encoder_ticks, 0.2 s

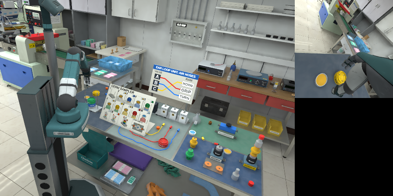R joints -92 44 86 13 -6, 26 673 993, 6 1 -100, -12 99 0, 67, tips 15 6 125, 24 88 125, 6 88 125. Torso joints 701. Base. Camera 429 -1027 1786, 9 88 -47, 99 -5 9
1003,2553,3023,2190,1979,67,15,6,125,24,88,125,6,88,125,701,0,0,2048

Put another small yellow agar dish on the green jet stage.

992,2603,3008,2157,2040,67,15,5,124,24,88,125,6,87,125,701,0,0,2048
